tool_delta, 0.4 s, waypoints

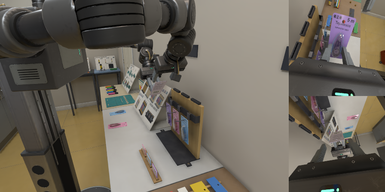R 72 154 631, -20 71 68, -96 0 -29, 72. L 46 228 720, 21 71 -68, -96 0 -29, 32. Base. Camera 543, -2 34 94, 100 5 0

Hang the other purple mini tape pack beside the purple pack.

R499499507500500500500 L499500499500500500495 B500500500
